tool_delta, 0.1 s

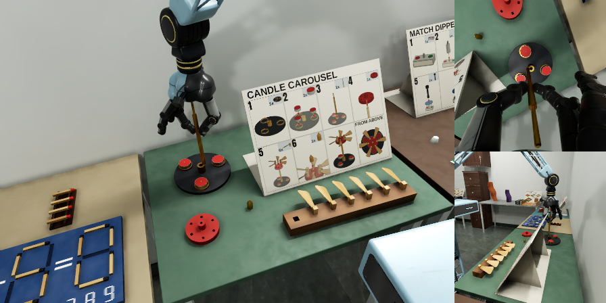R -130 470 671, -7 100 2, -95 -7 30, 5, tips 0 -15 175, 30 95 177, 0 13 177, -30 97 176. Camera 653, -6 64 76, 100 10 0

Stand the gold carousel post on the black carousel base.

R500506500500500500495t500520491i500500500m500469484r500500500
